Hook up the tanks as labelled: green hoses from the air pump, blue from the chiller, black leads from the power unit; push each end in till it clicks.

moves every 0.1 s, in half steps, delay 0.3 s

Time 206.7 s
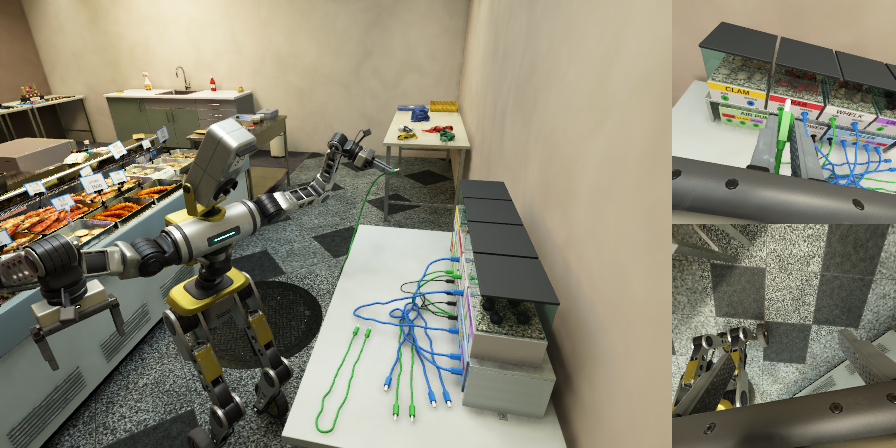C527 R374641393500600500432500426110e320618429 L547617584587544479476500403014e478654628

hold
hold
hold
hold
hold
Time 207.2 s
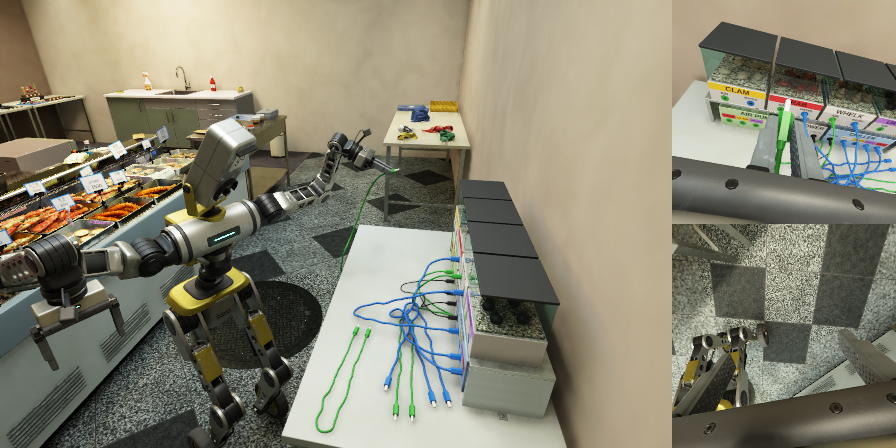C527 R374641393500600500432500426110e320618429 L547617584587544479476500403014e478654629

hold
hold
hold
hold
hold
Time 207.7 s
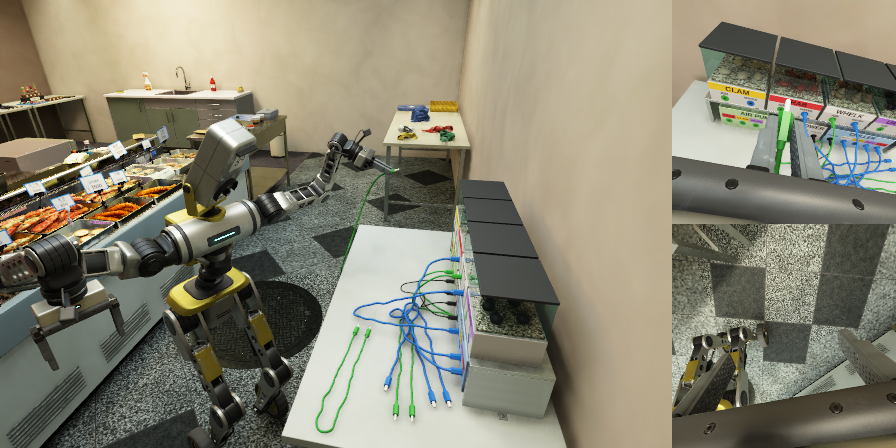C527 R374641393500600500432500426110e320618429 L547617584587544479476500403014e478654629

hold
hold
hold
hold
hold
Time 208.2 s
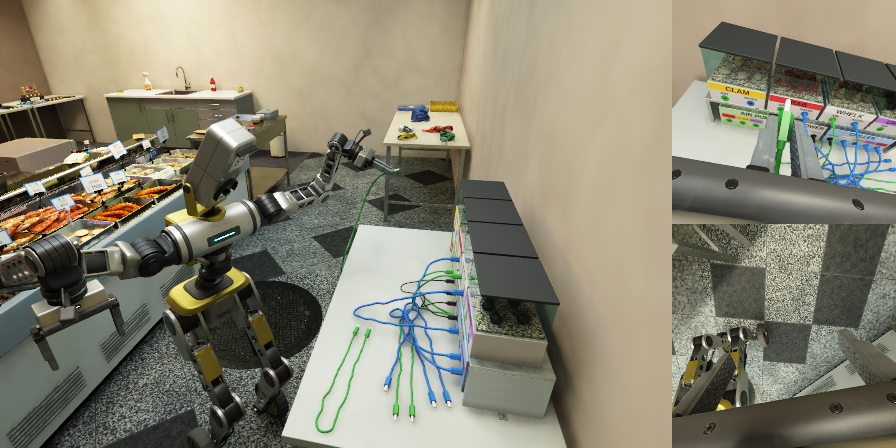C527 R374641393500600500432500426110e320618429 L547617584587544479476500403014e478654629

hold
hold
L496486500499502498500
L488466502498502497500
L477438504498502492500
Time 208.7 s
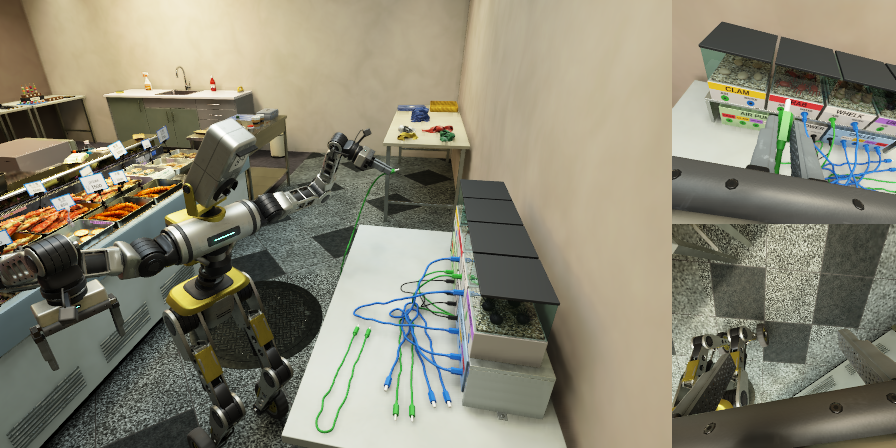C527 R374641393500600500432500426110e320618429 L547617584587544479476500403014e478654628

L468416504499504489500
L462400505498504488500
L458394507497504486500
L458392507497504486500
L459392509497504486500
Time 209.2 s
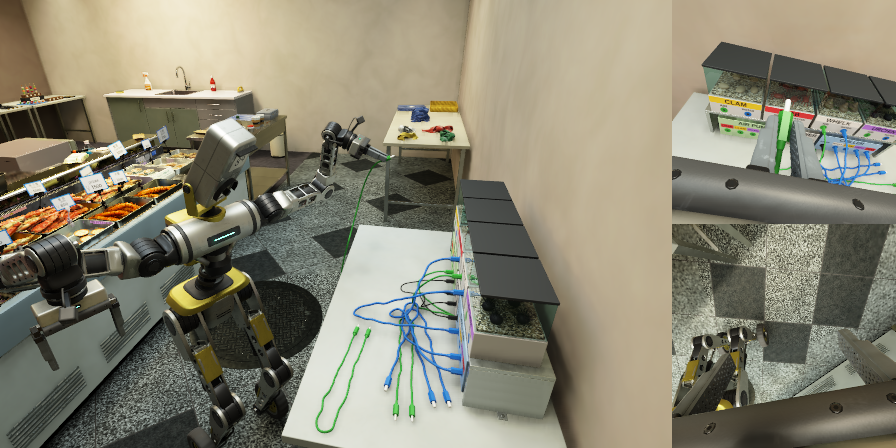C527 R374641393500600500432500426110e320618429 L542603585589538475474500404014e481649627

L461392508497504486500
L460392506497504486500e506426474
L460392506494504485500
L458390507494504485500
L458392507497506486500
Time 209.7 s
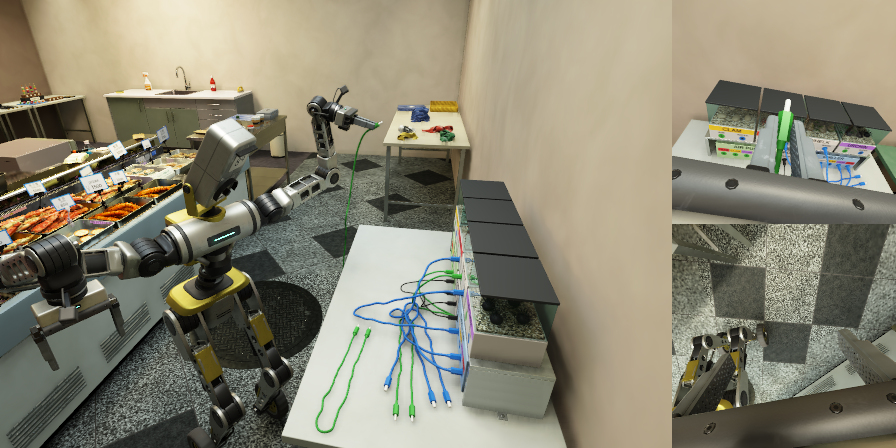C527 R374641393500600500432500426110e320618429 L531574587592525470469500405014e488632619

L458392507497504486500
L461396508494504485500
L469402506494504485500
L501420497
L538438490500500496500
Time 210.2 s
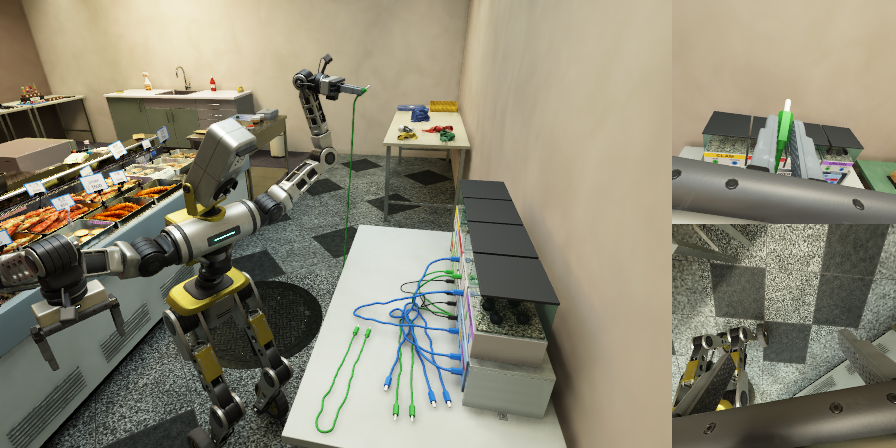C527 R374641393500600500432500426110e320618429 L519542589593511465464500407014e483606609

L558456485499502498500
L557468486498502497500
L555478487
L555488487499500498500
L555496487499502498500
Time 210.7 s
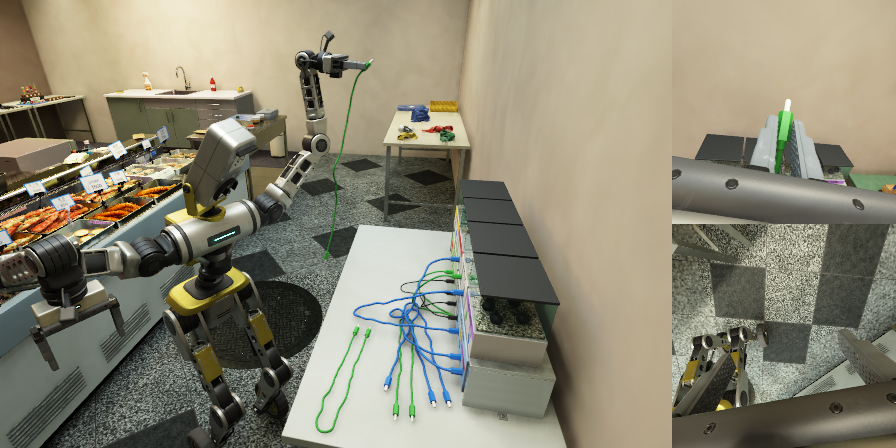C527 R374641393500600500432500426110e320618429 L525527587592507462462500407014e479596603

L555498487
L555500487499502498500
L552500487
L552500487499502498500
L553502488
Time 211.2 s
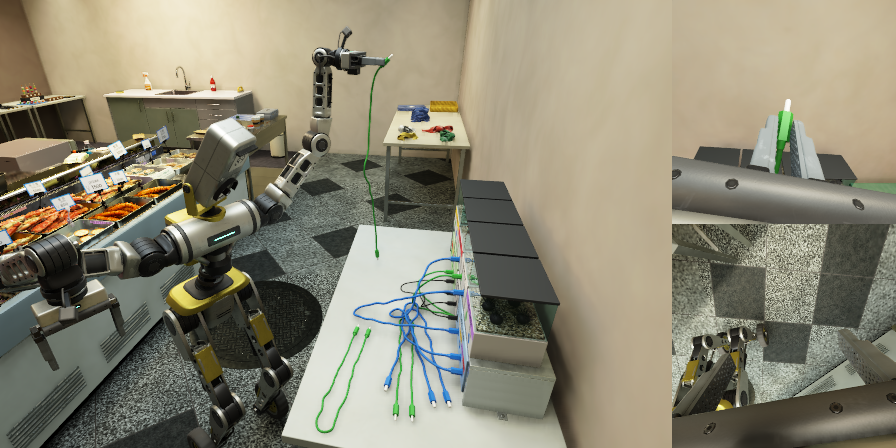C527 R374641393500600500432500426110e320618429 L541525584592505461461500408014e479593597

L555504487498500497500
L554506486
L555514487499502498500
L550524488
L529542490501502502500
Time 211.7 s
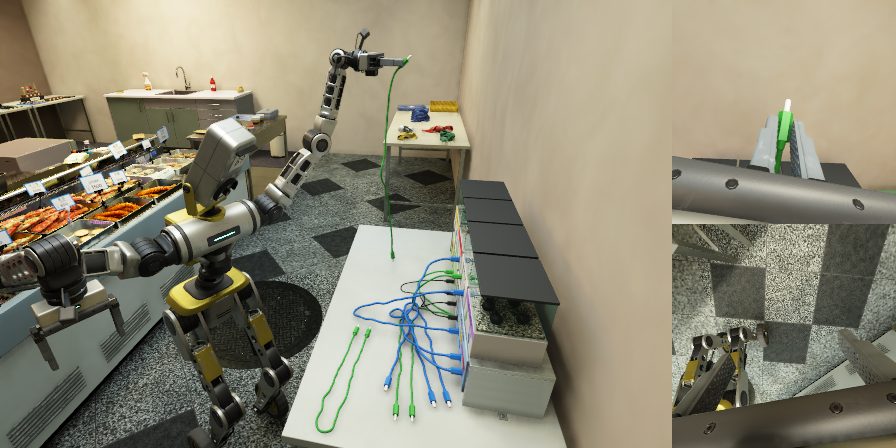C527 R374641393500600500432500426110e320618429 L554525580592503460460500408014e480591593

L509558495502500503500
L496572497503500505500
L493580495502502508500
L493582492503502510500
L493578492503500510500
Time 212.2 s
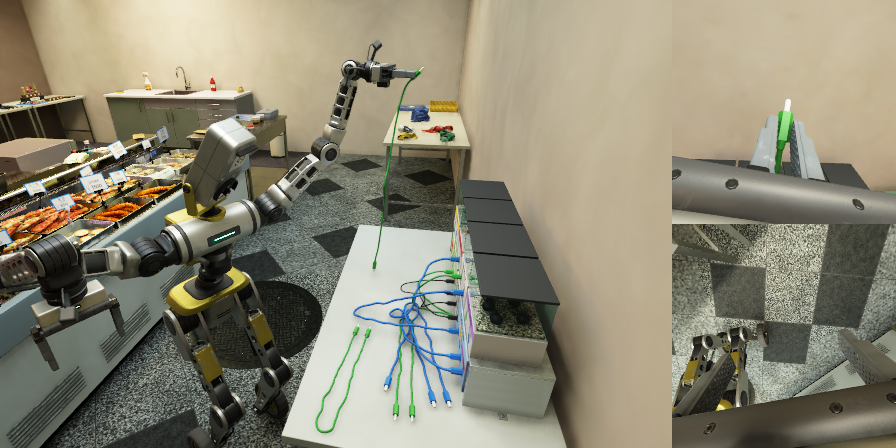C527 R374641393500600500432500426110e320618429 L562536578591504460460500408014e487599594

L495560496504500507500
L496540497
L499520498
L499506498501500502500
hold
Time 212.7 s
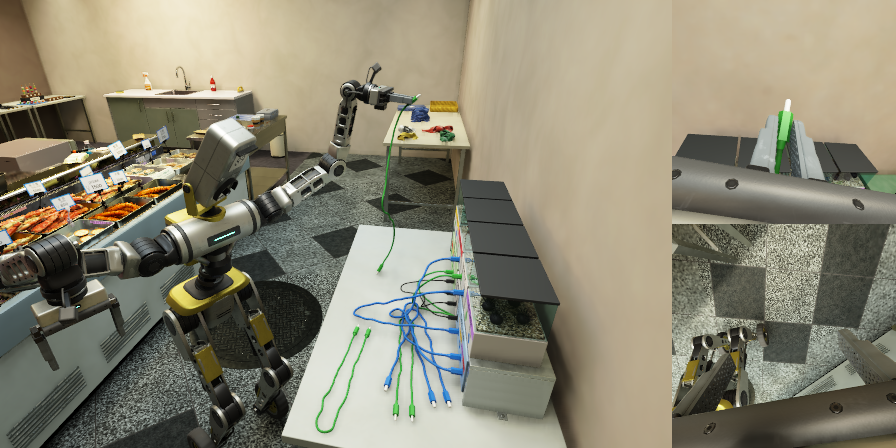C527 R374641393500600500432500426110e320618429 L561555576591511460459500409014e493619606

hold
hold
hold
L499500503
L497504511
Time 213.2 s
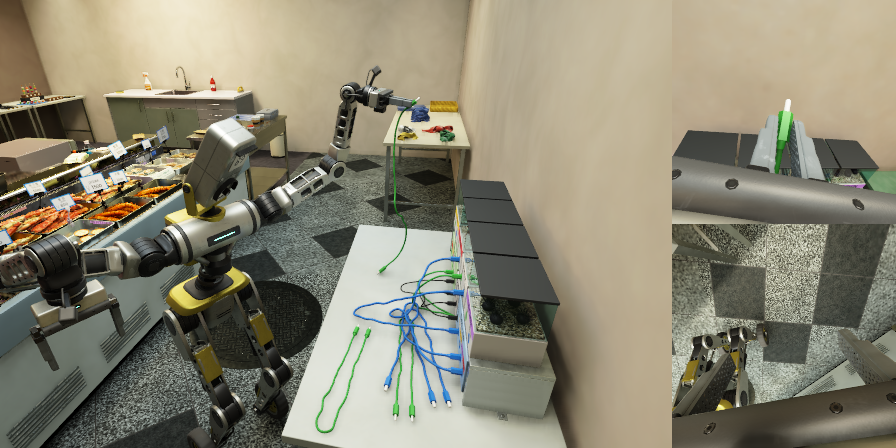C527 R374641393500600500432500426110e320618429 L561556576591512460459500409014e493619606

L490512524
L481530540499498503500
L471550551500496504500
L466574538502494508500
L464590518504490511500
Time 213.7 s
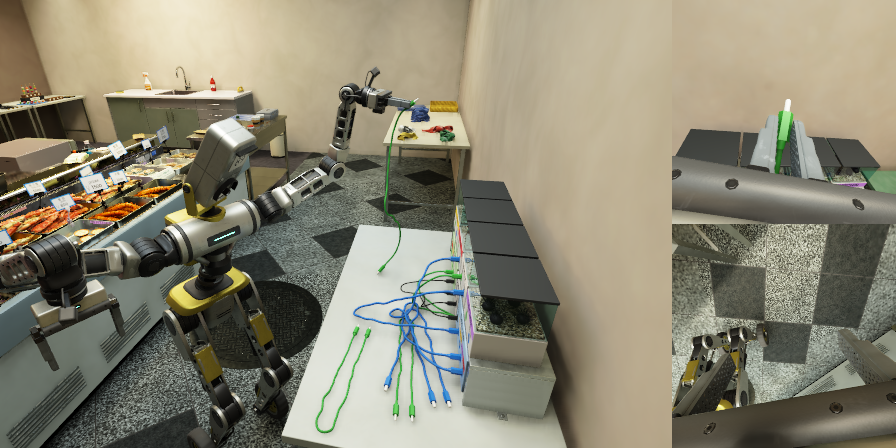C527 R374641393500600500432500426110e320618429 L559558579591512460460500409014e493621607

L467596498506488515500
L471598484506486515500
L476600477506486515500
L478600473504484516500
L479598475503484517500
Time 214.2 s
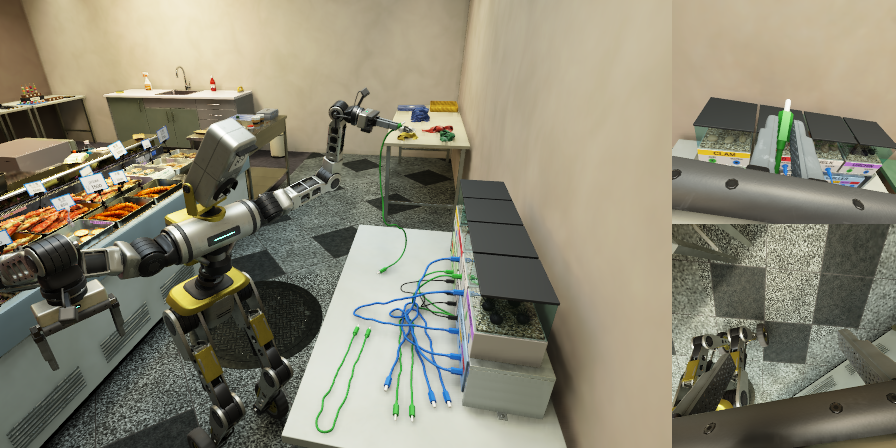C527 R374641393500600500432500426110e320618429 L550580585593521469468500405014e488636619

L483600478504486516500
L485602481503488514500
L488602486502488515500e473530517
L489596492502490515500
L494586497501492513500
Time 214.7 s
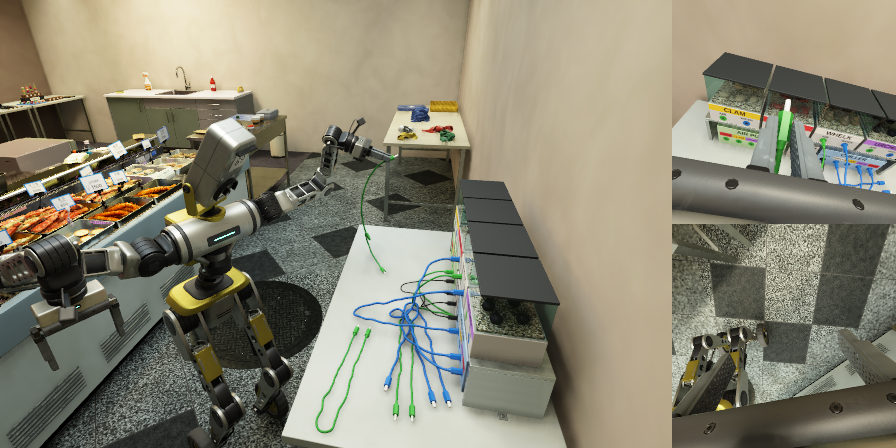C527 R374641393500600500432500426110e320618429 L545607579592534483482500402014e481646627

L497564499500494509500
L498540501501498506500
L498518501
hold
L500500500
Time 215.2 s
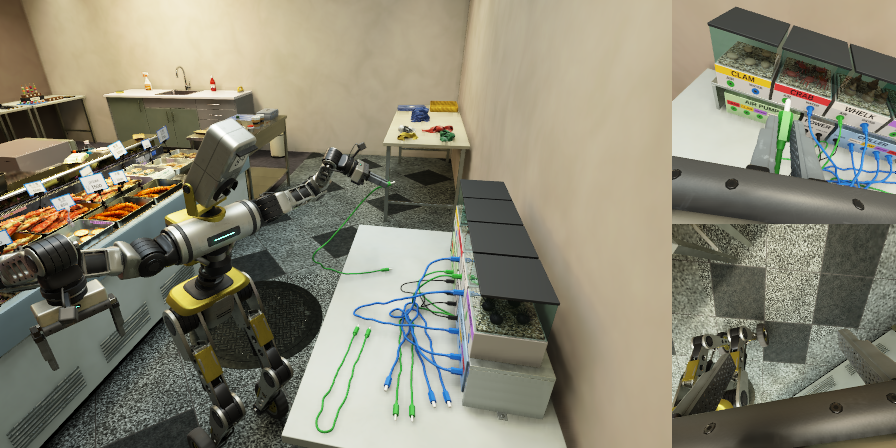C527 R374641393500600500432500426110e321618429 L543628577589544491490500401014e474652632

hold
hold
L501514502499498503500
L502532503500498504500
L504558507502498508500
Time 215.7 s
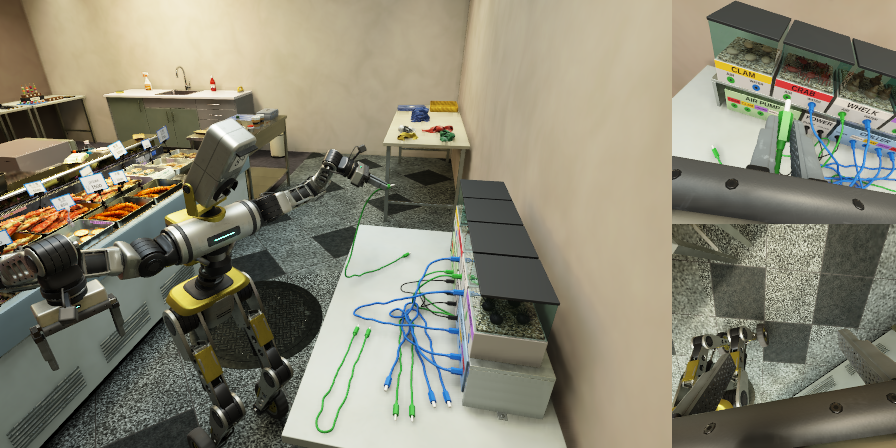C527 R374641393500600500432500426110e321618429 L543630578589545490489500401014e473653632

L509580511501500511500e465524515
L519596517501502513500e460524515
L529600518500502516500e467518511
L542598518502504515500e481506506
L554590513502506515500e497498502
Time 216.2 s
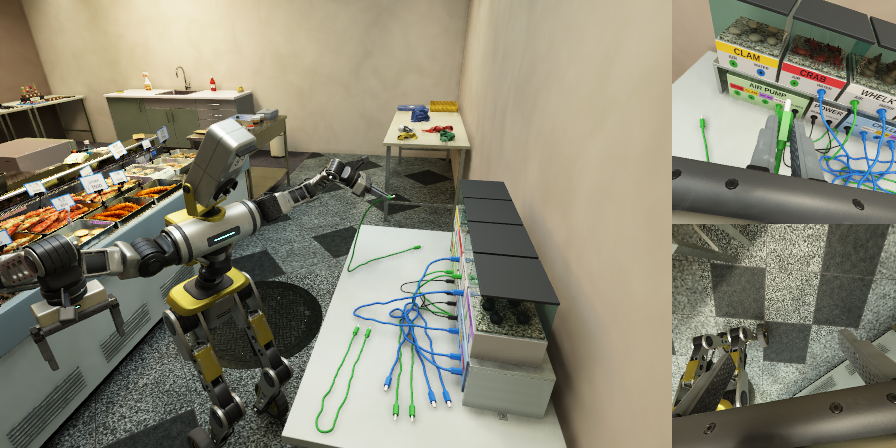C527 R374641393500600500432500426110e321619429 L545647580585552491490500401014e465657636

L565582505502508515500
L575570494502508515500
L583562485503508514500
L589550475503508514500
L590540465502508512500
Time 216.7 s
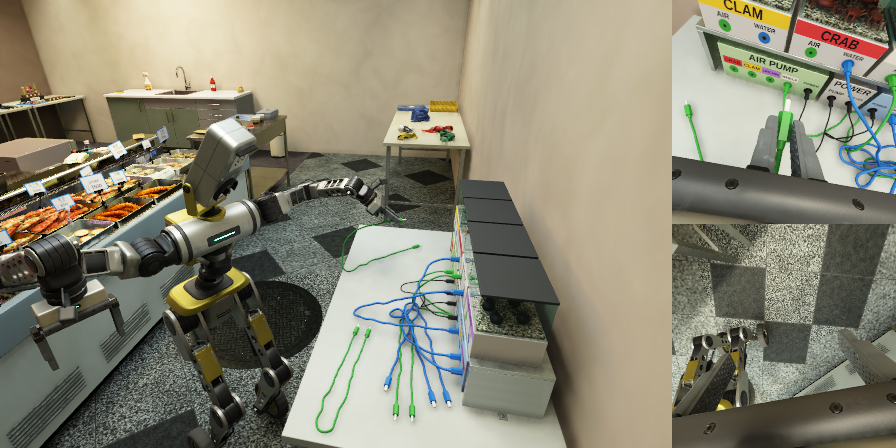C527 R374641393500600500432500426110e320618429 L560670582576564488485500401014e467655635

L591534458502506512500
L591530453501504511500
L588524453500502509500
L574520460
L560514468
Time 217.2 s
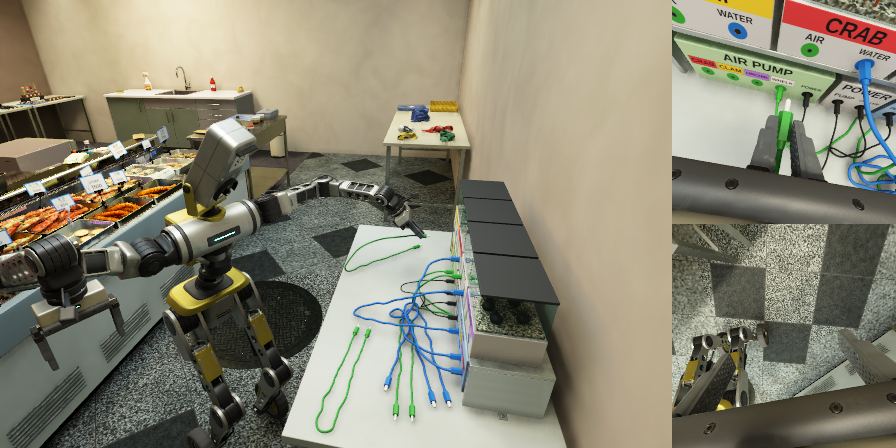C527 R374641393500600500432500426110e320618429 L582681574567572486479500402014e483647625

L546508479
L533504486e521486463
L517502493e513492481
Le505496493
hold
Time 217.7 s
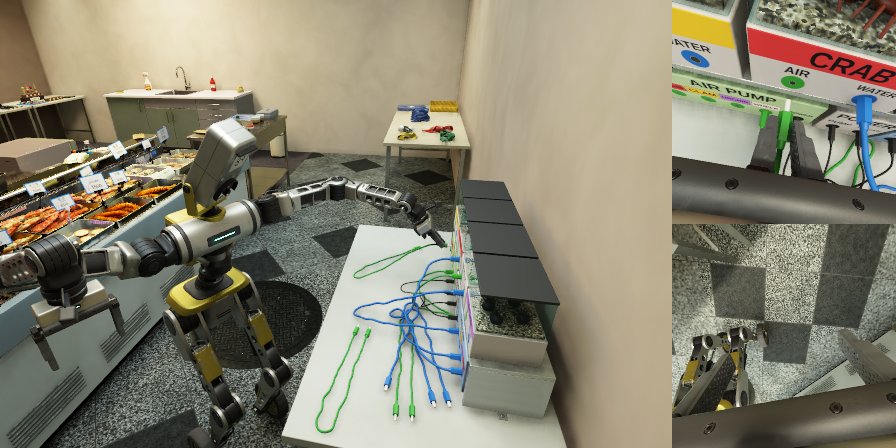C527 R374641393500600500432500426110e320618429 L598686566565574485479500402014e498642608

L499498498500502500500
hold
L500500500
hold
L506500499501500502500
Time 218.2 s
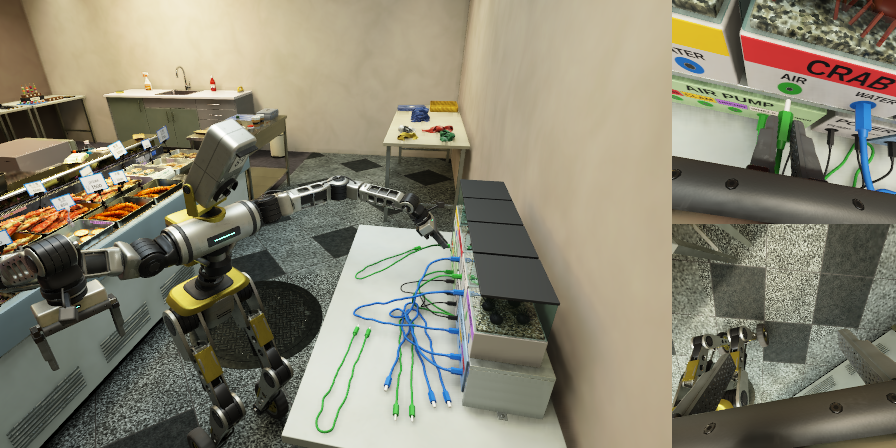C527 R374641393500600500432500426110e321619429 L600686566565574485478500402014e499641605

L513502499
L520502498501500502500
L522500494
L524500493
L525500495498498497500
L529500495499500494500
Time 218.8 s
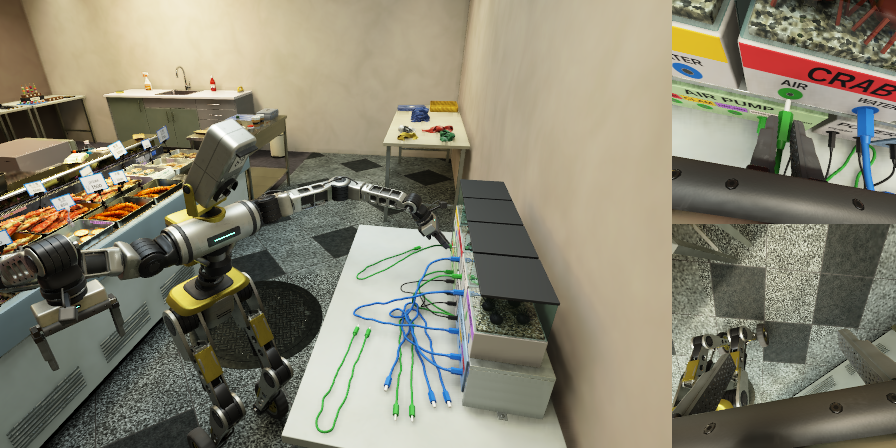C527 R374641393500600500432500426110e321619429 L603686565564575485478500403014e501640601

L531500494499500494500
L533500493499500494500
L533500493498498492500
L534500495
hold
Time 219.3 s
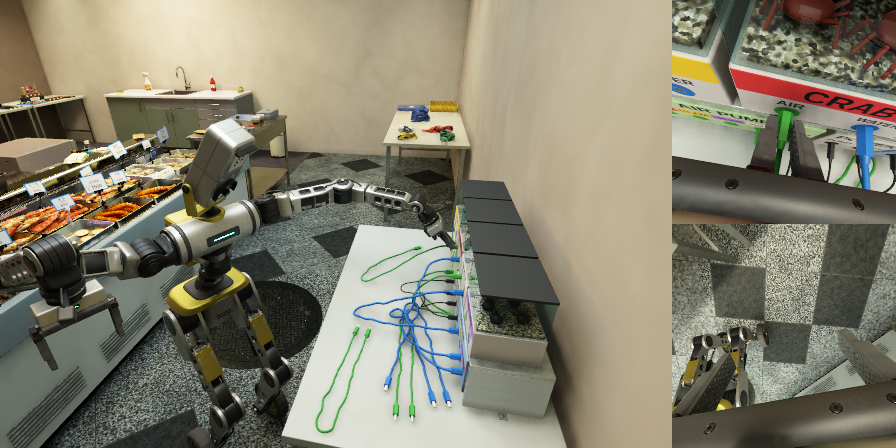C527 R373641393500600500432500426110e321619429 L607686564564575485478500402014e504641594

L506510499501500502500
hold
L508510498500500500500
hold
hold
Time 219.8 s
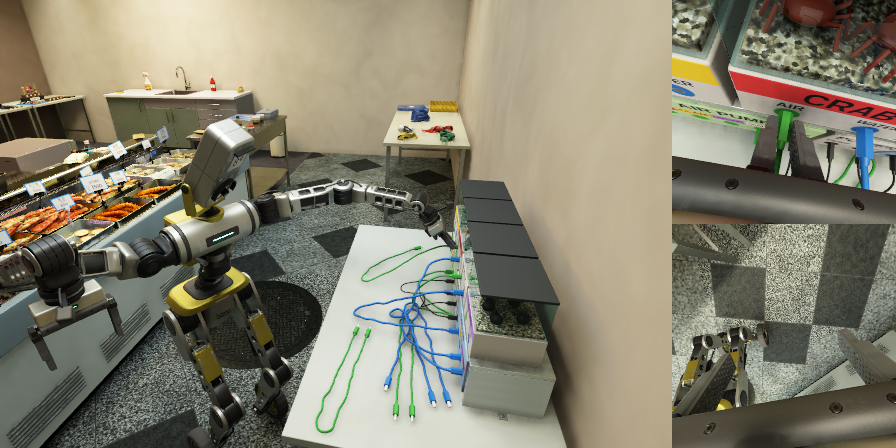C527 R373641393500600500432500426110e320619429 L607686564564576486478500402014e504641594

L508508498
L504508500
hold
L502506499
L500504500
L498504501
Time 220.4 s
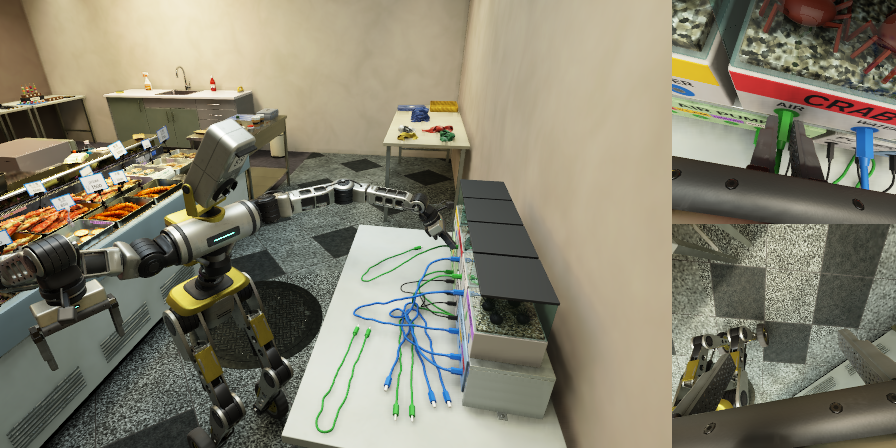C527 R373641393500600500432500426110e321619429 L607686564564576485478500402014e504641595

R502500499 L497504502
L494504501
hold
hold
L494504501501500502518
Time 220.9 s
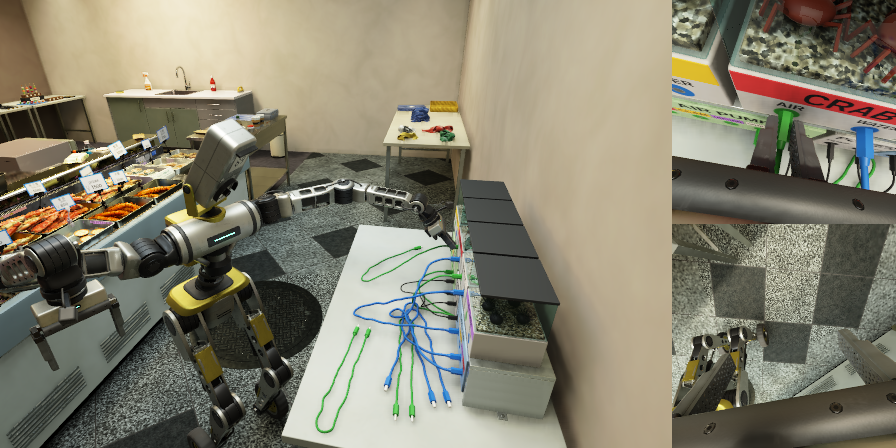C527 R374641393500600500432500426110e321619429 L607686564564575485478500402014e504641596

hold
hold
L489496501
L475490505
R498500501 L450480501500496500500
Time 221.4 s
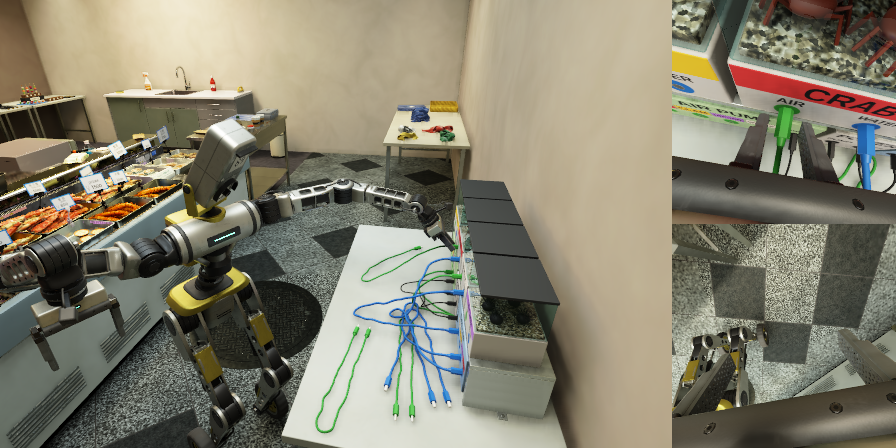C527 R374641393500600500432500426110e321618429 L606686564564575486478500402032e503641597

L425472489500492500500
L412474469501482502500
L407484454501470502500
L411496440500464500500
L415504435499460498500
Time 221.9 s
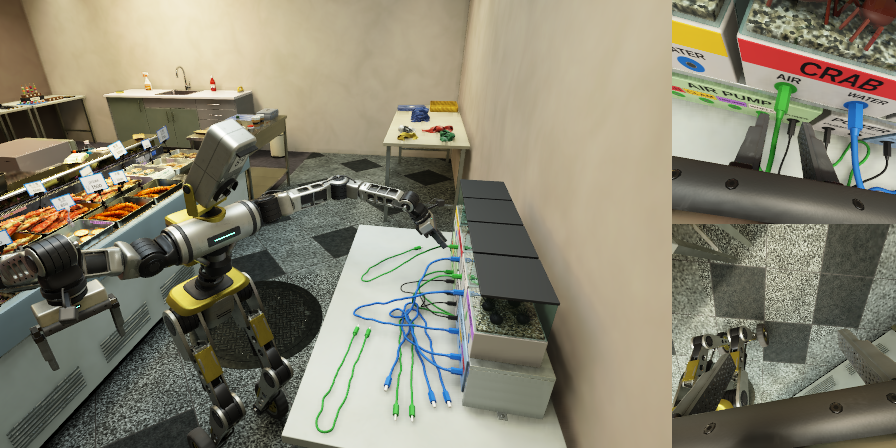C527 R374641393500600500432500426110e321619429 L596683564565575488481500402032e498640607

L418512432500460500500
L419518429501460502500e531478441
L419522429501460502500e533474428
L420524428500460500500e533478417
L423526429500460500500e532488406
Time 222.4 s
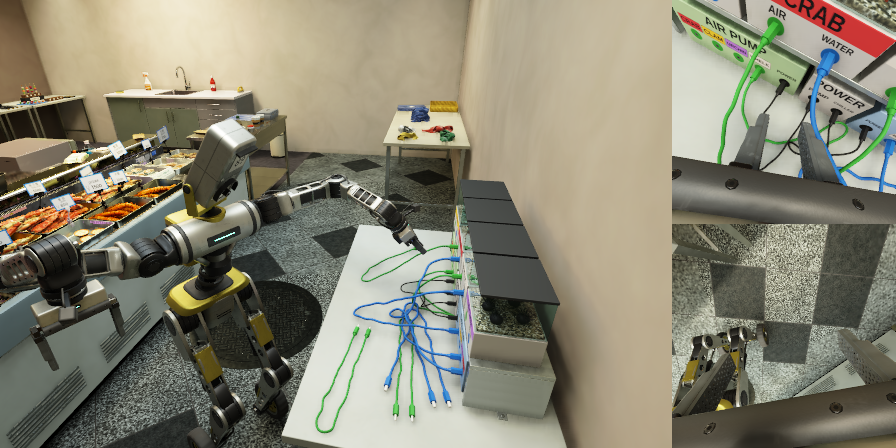C527 R374641393500600500432500426110e321619429 L573681550566575508513500401032e498639606

L423530429500460500500e527492397
L423532429500460500500
L426532429500460500500
L426534429500460500500e504502385
L426538429500460500500e493494382
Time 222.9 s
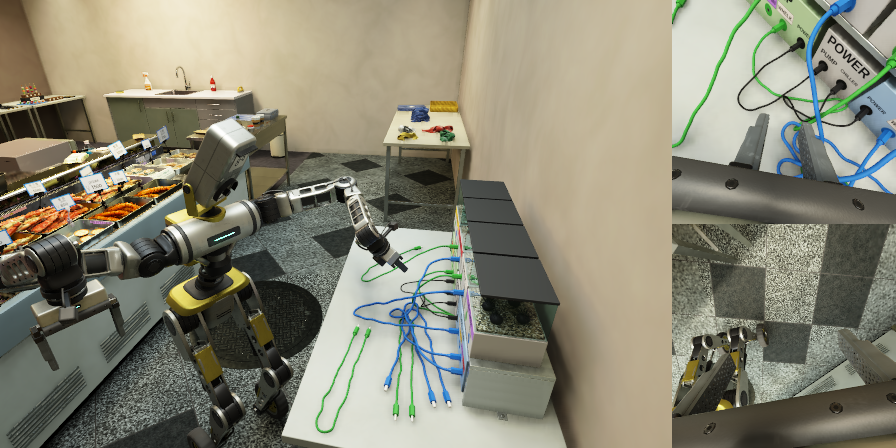C527 R374641393500600500432500426110e321619429 L549689529557575534551500414032e507635577

L428538430500460500500e484498387
L428540430500460500500e476506387
L429542432500460500500e469514396
L429544432500462500500e462522400
L433548434498466501500e459528411
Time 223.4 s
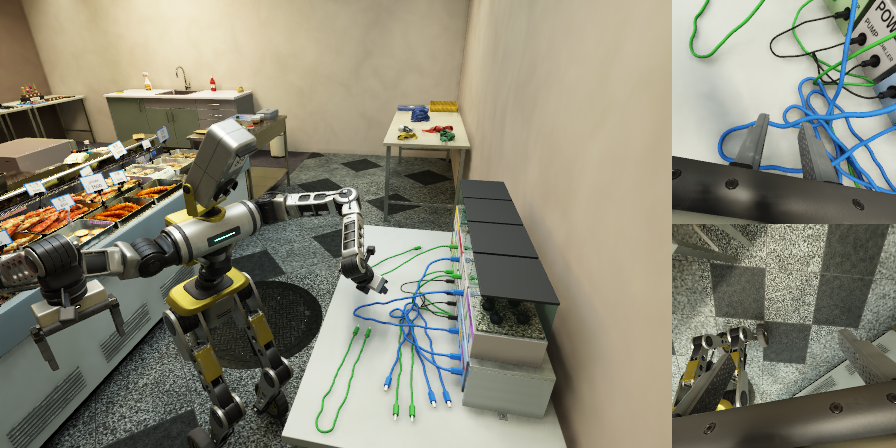C527 R374641393500600500432500426110e321619429 L531697512543574551576500435032e506635553

L437552437498474501500
L453548453500484500500
L471538473
L487522489
hold
